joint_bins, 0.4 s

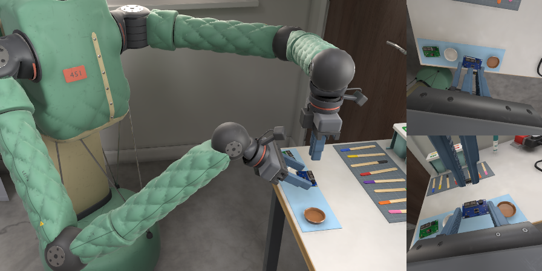R joints 45 10 -41 105 -147 69 10, 846 151 67, 60 62 -51, 72 -70 0, 59. L joints 87 35 -74 89 87 -104 -81, 864 161 138, 0 0 -100, 71 -70 0, 9. Torso joints 501. Camera 1173 -534 658, -58 60 -55, 72 69 0

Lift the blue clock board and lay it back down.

132 128 130 132 131 134 130 114 122 129 127 138 126 132 136 0 128
